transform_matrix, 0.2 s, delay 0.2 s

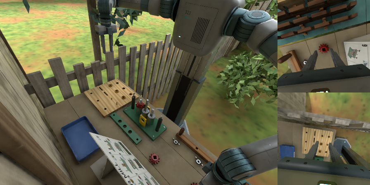R 450 -400 295, 0 0 -100, -100 -1 0, 45. L 556 469 37, 0 0 -100, 99 -11 0, 55. Base. Camera 896 358 683, -55 -52 -66, -73 67 9
right matrix: 0.007 -1.000 0.002 0.450 -1.000 -0.007 0.001 -0.400 -0.001 -0.002 -1.000 0.295; gripper: 0.045
left matrix: 0.112 0.994 -0.001 0.556 0.994 -0.112 -0.004 0.469 -0.004 0.000 -1.000 0.037; gripper: 0.055
base: 0.000 0.000 0.000

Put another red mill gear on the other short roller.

right matrix: 0.006 -1.000 0.002 0.449 -1.000 -0.006 0.002 -0.400 -0.002 -0.002 -1.000 0.295
left matrix: 0.112 0.994 -0.001 0.556 0.994 -0.112 -0.004 0.470 -0.005 0.000 -1.000 0.009
